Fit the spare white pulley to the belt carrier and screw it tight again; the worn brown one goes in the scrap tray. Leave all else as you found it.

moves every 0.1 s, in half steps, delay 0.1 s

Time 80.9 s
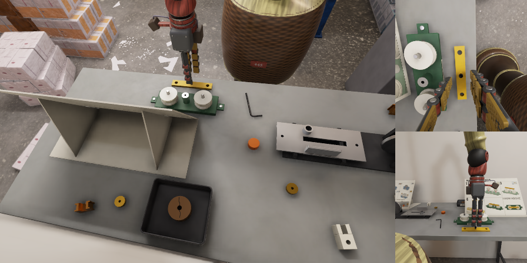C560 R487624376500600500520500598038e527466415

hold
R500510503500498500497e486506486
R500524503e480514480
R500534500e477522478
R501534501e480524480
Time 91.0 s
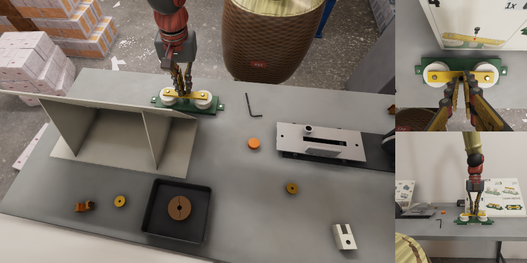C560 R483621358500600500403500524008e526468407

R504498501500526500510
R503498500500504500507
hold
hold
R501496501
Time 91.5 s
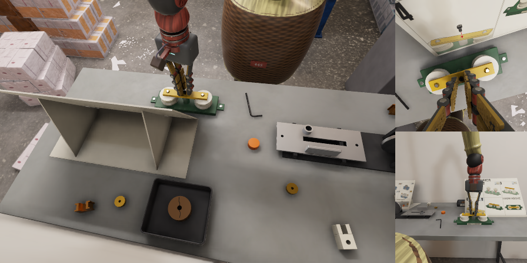C560 R483621358500600500410500544016e526469407

hold
R500498503500492500500
R500496503500452500500
R497496503500408500500
R496496501500386500500
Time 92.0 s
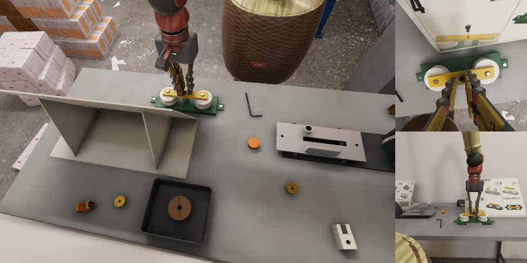C560 R483621358500600500402500521016e526468407

R494498500499382499500
R494498500499382499500
R496496499500382500500
R497496497500380500500
R499496496500380500500
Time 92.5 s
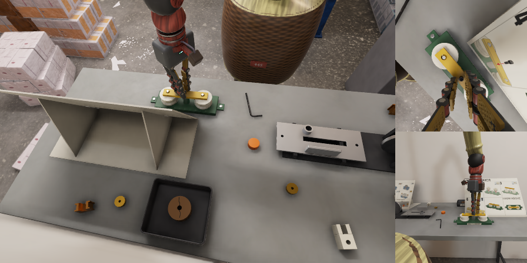C560 R481621358500600500435500424016e525469407

R499496496499382499500
R500496494499382499500
R503496494500382500500
R504496496500382500500
R506496497499382499500
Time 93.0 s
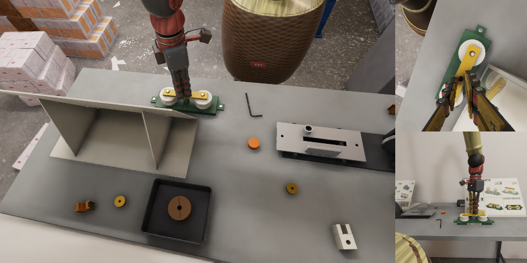C560 R481621356500600500538500407016e525469406

R506498497499380499500
R507498498500380500500
R507496498500382500500
R508496500499382499500
R509496503499382499500
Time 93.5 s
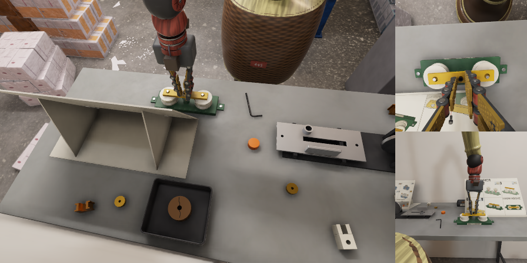C560 R482621355500600500600500491016e525469405

R507496504499382499500
R507496504499382499500
R506498506500382500500
R506498506499382501500
R504496507499380499500
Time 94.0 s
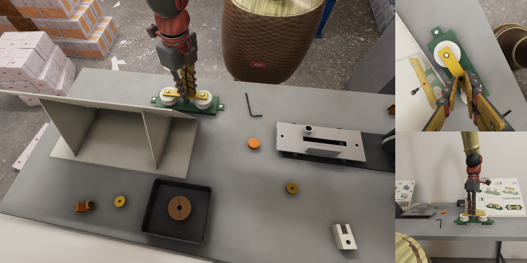C560 R484621356500600500554500584016e526469406

R503496508499388499484
R502496507500430500500
R501498504500474500500
hold
hold
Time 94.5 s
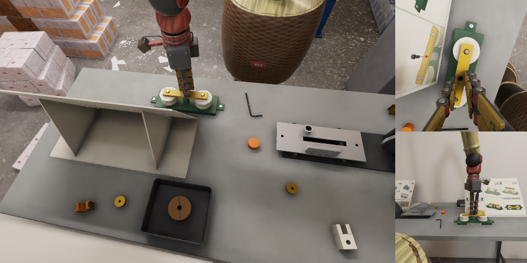C560 R484620357500600500493500600015e526469407

hold
R501496501
hold
hold
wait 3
R503494503
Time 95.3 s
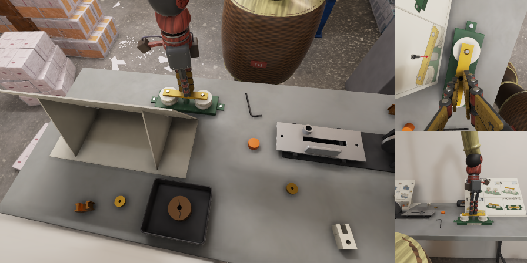C560 R484621357500600500493500600009e526469407

hold
hold
R503494500500548500500
R503494497501598501500
R500494497501618501500
R500494497500618500500
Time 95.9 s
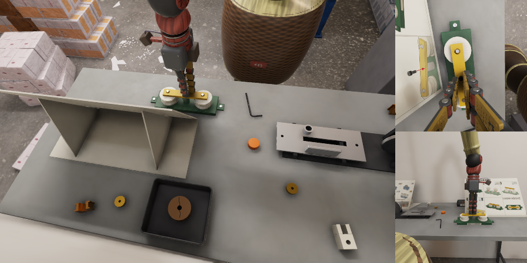C560 R484621356500600500537500593009e526469406

R499494499500620500500
R497494500501620501500
R497494500501620501500
R497494503501620501500
R497494503501620501500
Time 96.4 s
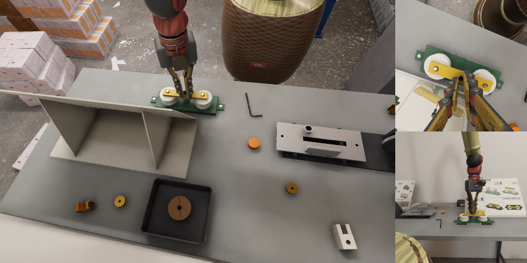C560 R483621355500600500599500511009e526469406

R497494506501620501500
R497494506501620501500
R499494507500620500500
R500494508500620500500
R502496510501620501500
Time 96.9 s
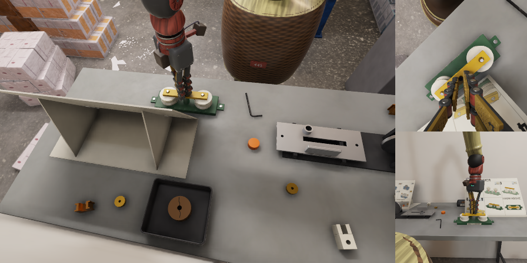C560 R481621356500600499555500417009e525469406

R503496508501618501500
R504496510500618500500
R506496508500620500500
R507496507501620499500
R507496507501620499500
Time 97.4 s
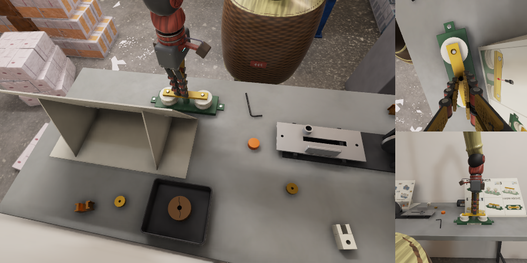C560 R481621358500600500452499412008e525469407

R509496506500620500500
R510496504501620501500
R510496504501618501500
R510496501500618500500
R510496501500610500500
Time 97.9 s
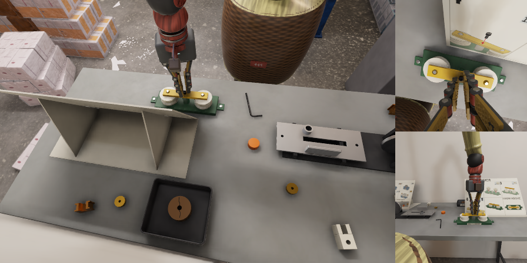C560 R482621359500600500400500492008e526469407

R507496501500570500500
R504496501500526500510
R504496501500504500507
hold
hold
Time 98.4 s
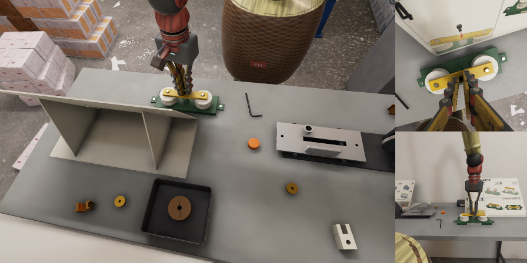C560 R483621358500600500410500544008e526469407

hold
R501496501
R500496500500492500500
R499496501499452499500
R497496503499408499500
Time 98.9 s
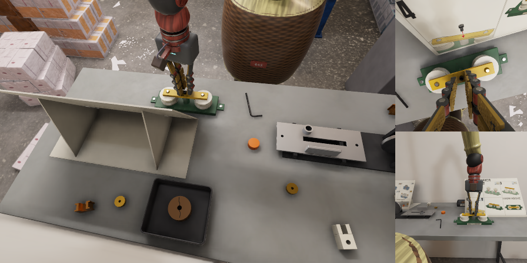C560 R483621358500600500407500538015e526469407

R494496503500386500500
R494496500500382500500
R496498499499382499500
R496498499499382499500
R496496499500382500500
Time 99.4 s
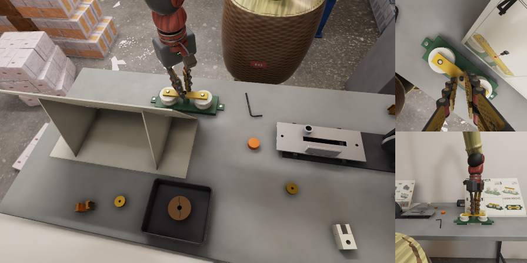C560 R482620358500600500414500448015e525469407

R497496497500382500500
R501498496499380499500
R503498494499380499500
R503496494500382500500
R503496497500382500500
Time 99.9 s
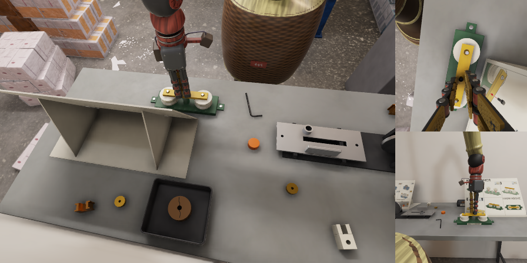C560 R481621357500600500507500400015e525469407

R506496497499382499500
R506496497499382499500
R506496497500382500500
R507496498500380500500
R508498500499380499500
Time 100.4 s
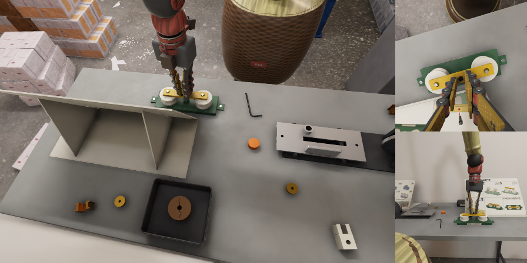C560 R482620355500600500595500470015e525469406

R509498503499382499500
R507496504499382499500
R507496504500382500500
R507496507500382500500
R507498507499382499500
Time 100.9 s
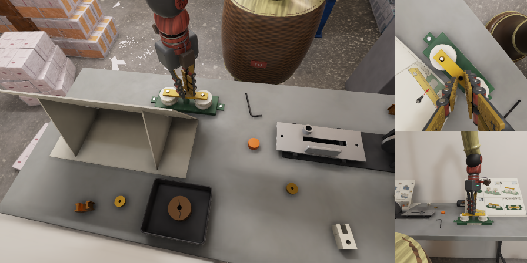C560 R484620356500600500571500571015e526469406

R504496507499382499500
R502496507499390499484
R500496506500430500500
R501498504499474501500
hold
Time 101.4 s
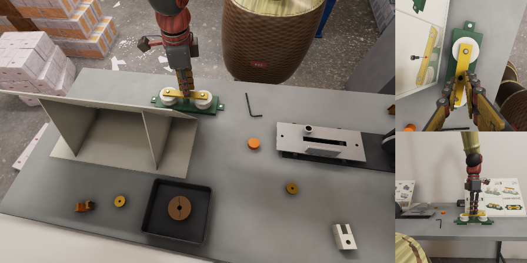C560 R484620357500600500493500600015e526469407

R501496501500500500500
hold
hold
hold
hold
hold
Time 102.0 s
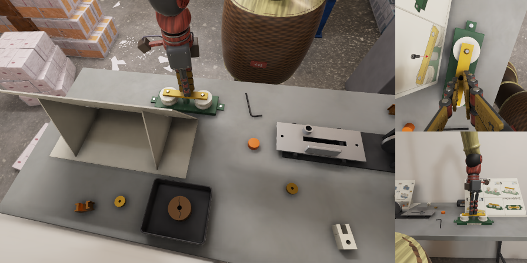C560 R484620357500600500493500600009e527469407

R501496499500548500500
R501496496500596500500
R499496496501618501500
R499496496501618501500
R497496497501618501500
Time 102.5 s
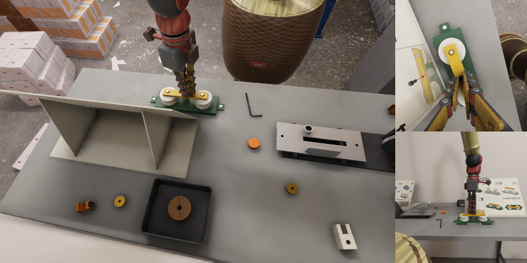C560 R484621356500600500556500583008e526469406

R497496500499618501500
R496496501499620501500
R497496503501620501500
R496496504503618500500
R497496506501618501500
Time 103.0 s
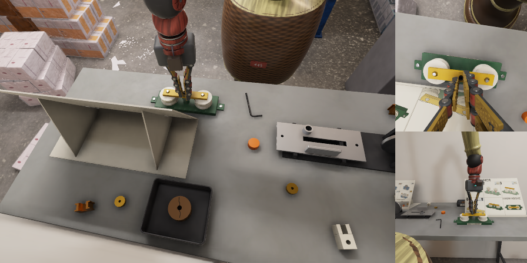C560 R482621355500600500599500488008e526469406

R499496507501618501500
R500496508500618500500
R502496510500618500500
R503496508501618501500
R504496510503618500500
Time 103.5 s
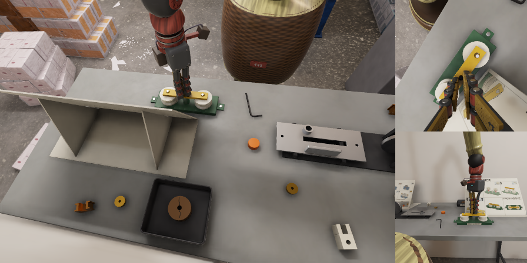C560 R481621356500600499536499407008e525469407

R506496508501620499500
R507496507500620500500
R509496508500618500500
R510496507500618500500
R510496504500618500500
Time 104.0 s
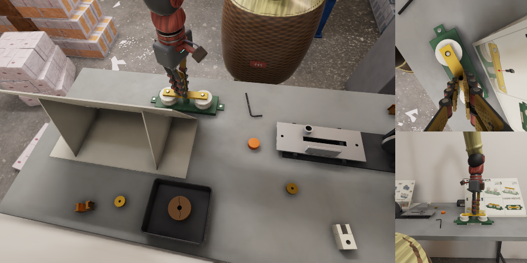C560 R481621358499600500434499425008e525469407

R511496503500618500500
R510496501500618500500
R511496500500618500500
R510496498500610500500
R507496498499570499500
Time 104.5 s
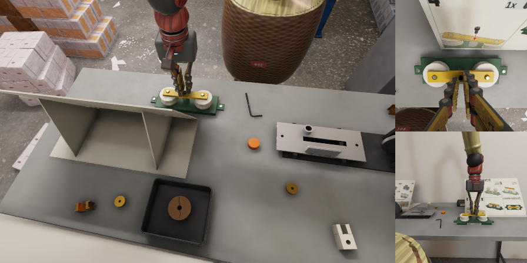C560 R483621359499600500403499524008e526469408

R504496499499526499510
R503496500500504500507
R503496500500500500500
hold
hold
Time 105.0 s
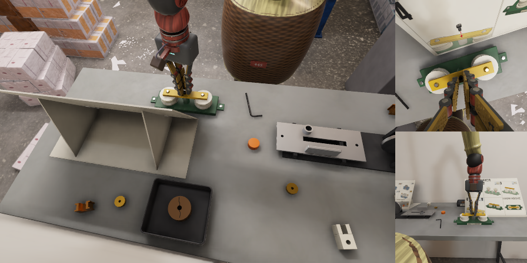C560 R483621358500600500410500544010e526469407

hold
R501496501500492500500
R500496503500452500500
R497496503499408499500
R494496503499386499500
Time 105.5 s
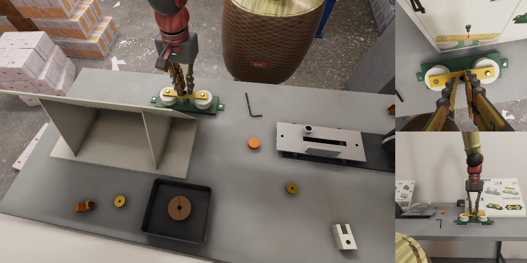C560 R483621358500600500402500522015e526469407

R494496500499382499500
R496498499500380500500
R496498499500380500500
R497496497499382499500
R499496496499382499500
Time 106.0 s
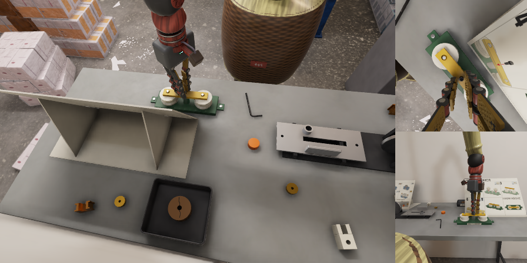C560 R481621358500600500436500423015e525469407

R499496496499382499500
R501498496500382500500
R501496496500382500500
R504496496499380499500
R504496496499380499500
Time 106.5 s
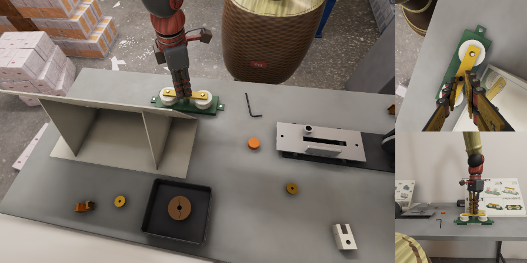C560 R481620356500600500538500407015e525470406

R507498498500382500500
R507498498500382500500
R510496498499382499500
R508496500499382499500
R507496501499382499500
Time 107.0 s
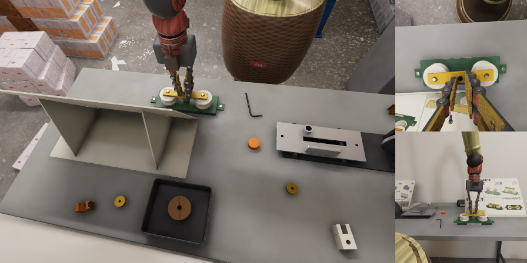C560 R482620355500600500598500480015e526470406

R507498504500380500500
R507496504500380500500
R506496506499382499500
R504496507499382499500
R504498510499382499500
